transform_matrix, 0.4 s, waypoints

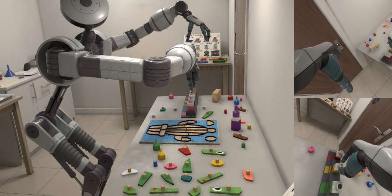R 674 271 109, 1 2 -100, 29 96 2, 10, tips 21 37 153, 24 78 155, 9 56 78. L 699 636 355, 0 0 -100, -96 30 0, 119, tips 22 14 152, 30 -130 154, 6 -130 154. Base. Camera 766 -1417 557, -21 93 -29, 98 20 -8
right matrix: -0.958 0.286 0.006 0.674 0.286 0.958 0.024 0.271 0.001 0.024 -1.000 0.109; gripper: 0.010; thumb: 0.021 0.037 0.153; index: 0.024 0.078 0.155; middle: 0.009 0.056 0.078
left matrix: -0.295 -0.955 0.003 0.699 -0.955 0.295 0.001 0.636 -0.002 -0.003 -1.000 0.355; gripper: 0.119; thumb: 0.022 0.014 0.152; index: 0.030 -0.130 0.154; middle: 0.006 -0.130 0.154
base: 0.000 0.000 0.000

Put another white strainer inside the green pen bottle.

right matrix: -0.953 0.303 0.007 0.701 0.304 0.953 0.019 0.221 -0.001 0.020 -1.000 0.124; gripper: 0.017; thumb: 0.021 0.031 0.153; index: 0.023 0.084 0.155; middle: 0.008 0.055 0.091
left matrix: -0.295 -0.955 0.004 0.698 -0.955 0.295 0.001 0.636 -0.002 -0.003 -1.000 0.355
